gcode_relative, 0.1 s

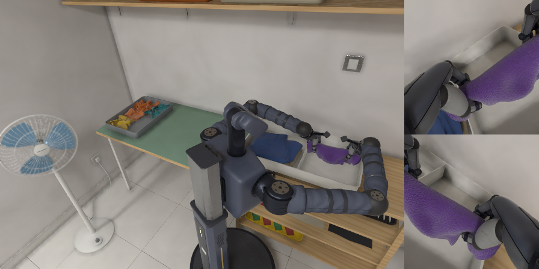R 655 -160 917, -5 20 -98, 84 54 7, 13, tips 17 32 124, 21 60 125, 4 59 125, -12 55 122, -27 56 109. L 587 -21 917, 13 -16 -98, -94 -34 -7, 15, tips 14 -24 126, 21 -55 126, 4 -54 127, -13 -48 122, -28 -49 109. Base. Camera -452 -640 1880, 38 70 -60, 84 -54 -9

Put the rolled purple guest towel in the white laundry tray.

T1 G91 G1 X0.0 Y-1.0 Z-3.1 A0.0 B0.0 C0.0 S0.2
T2 G91 G1 X0.7 Y-0.9 Z-2.0 A0.0 B0.0 C0.0 S0.7
